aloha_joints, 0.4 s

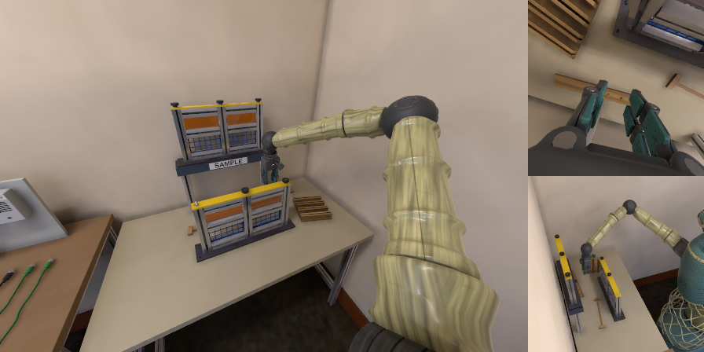R joints 135 50 30 92 112 65 30, 796 -483 190, 10 -6 -99, 9 99 -5, 39. Torso joints 556. Base. Head -31 30. Camera 128 -48 679, 74 -44 -50, -51 -86 0
[2.356, 0.871, 0.520, 1.609, 1.959, 1.129, 0.515, 0.35, 0.556, 0.000, 0.000, 0.000, -0.540, 0.523]

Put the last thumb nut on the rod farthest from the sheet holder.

[2.265, 0.874, 0.556, 1.540, 1.917, 1.100, 0.176, 0.35, 0.556, 0.000, 0.000, 0.000, -0.539, 0.524]
